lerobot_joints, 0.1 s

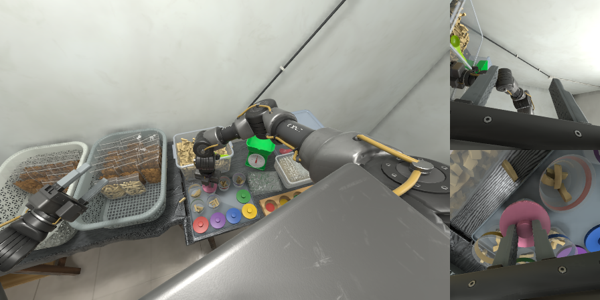R joints 66 18 -108 79 -61 -18 15, 481 -162 79, 1 0 -100, -71 -71 0, 22. L joints 10 21 10 115 -66 3 133, 509 166 412, 50 -86 0, 0 0 100, 75. Torso joints 900. Base. Head -30 52. Camera 111 -37 839, 54 -31 -79, -50 -87 0
{"right_j1.pos": 66.2, "right_j2.pos": 18.3, "right_j3.pos": -107.8, "right_j4.pos": 78.9, "right_j5.pos": -60.7, "right_j6.pos": -17.7, "right_j7.pos": 14.7, "right_grip.pos": 20, "left_j1.pos": 10.4, "left_j2.pos": 21.1, "left_j3.pos": 9.7, "left_j4.pos": 115.4, "left_j5.pos": -65.6, "left_j6.pos": 3.2, "left_j7.pos": 133.4, "left_grip.pos": 68, "t1.pos": 899.8, "forward.pos": 0.0, "left.pos": 0.0, "turn_left.pos": 0.0, "pan.pos": -30.1, "tilt.pos": 51.9}

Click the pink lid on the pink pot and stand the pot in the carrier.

{"right_j1.pos": 66.1, "right_j2.pos": 18.4, "right_j3.pos": -107.7, "right_j4.pos": 78.9, "right_j5.pos": -60.6, "right_j6.pos": -17.6, "right_j7.pos": 14.6, "right_grip.pos": 0, "left_j1.pos": 10.8, "left_j2.pos": 21.1, "left_j3.pos": 9.5, "left_j4.pos": 115.1, "left_j5.pos": -65.6, "left_j6.pos": 3.0, "left_j7.pos": 133.5, "left_grip.pos": 68, "t1.pos": 898.7, "forward.pos": 0.0, "left.pos": -0.1, "turn_left.pos": 0.0, "pan.pos": -30.0, "tilt.pos": 51.9}
